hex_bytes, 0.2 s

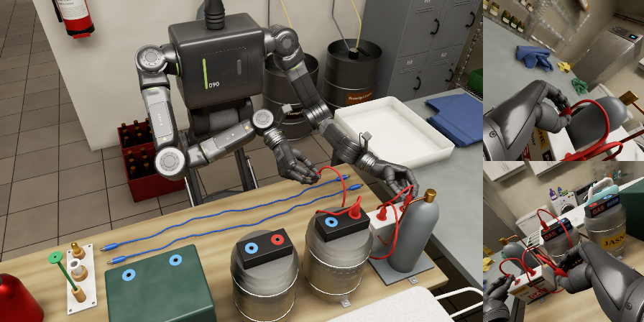R 189 763 788, 84 50 -22, -25 0 -97, 11, tips 14 32 124, 24 58 126, 6 58 125, -10 43 56, -22 42 51. L 454 812 741, 14 21 -97, -99 2 -14, 11, tips 14 -32 124, 23 -58 125, 6 -58 125, -10 -43 56, -22 -42 51. Base. Camera 1002, -2 67 75, 100 3 0

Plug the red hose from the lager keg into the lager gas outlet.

800800800800800800FFF8008008008008008008008008008008008008008008007CE8028117FD7E47F6FFF800800800800800800800800800800800800800800800800800800
